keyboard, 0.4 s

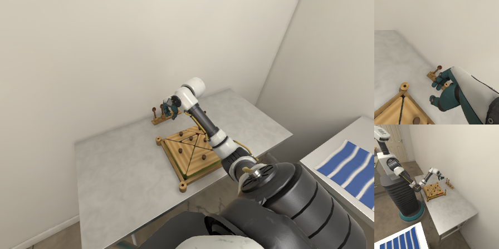R -79 506 543, -9 100 -2, -72 -5 70, 20, tips 15 29 124, 24 64 126, 6 64 125, -10 40 66, -21 39 59. Base. Head -40 46. Camera 1530, 0 72 69, 100 0 0

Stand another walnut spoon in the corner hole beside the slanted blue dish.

> a43 f4 w86 e6 l3
